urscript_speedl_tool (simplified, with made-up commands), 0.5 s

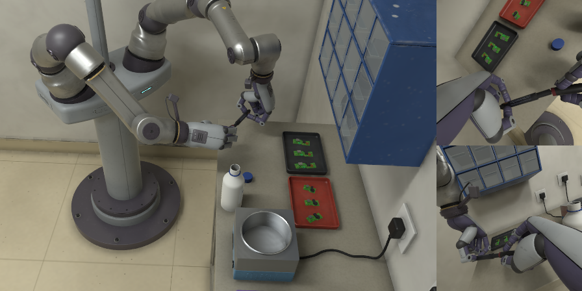R 76 854 934, 54 52 67, 83 -18 -53, 0, tips 16 37 137, 23 60 136, 5 37 99, -11 31 88. L 125 883 1037, -56 80 22, -78 -59 18, 0, tips 17 -39 113, 24 -61 113, 5 -32 79, -11 -28 71. Camera 952, 4 70 71, 100 -5 0

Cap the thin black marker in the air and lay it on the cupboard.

right: speedl(in_tool([0.001, 0.002, 0.003, -0.12, -0.13, 0.05]), a=5)
right: rq_move(255)
right: set_thumb([0.000, 0.000, 0.000])
right: set_index([0.000, 0.000, 0.000])
right: set_middle([0.000, 0.000, 0.000])
right: set_ring([0.000, 0.000, 0.000])
left: speedl(in_tool([0.000, 0.000, 0.000, 0.00, 0.00, 0.00]), a=5)
left: rq_move(254)
left: set_thumb([0.000, 0.000, 0.000])
left: set_index([0.000, 0.000, 0.000])
left: set_middle([0.000, 0.000, 0.000])
left: set_ring([0.000, 0.000, 0.000])
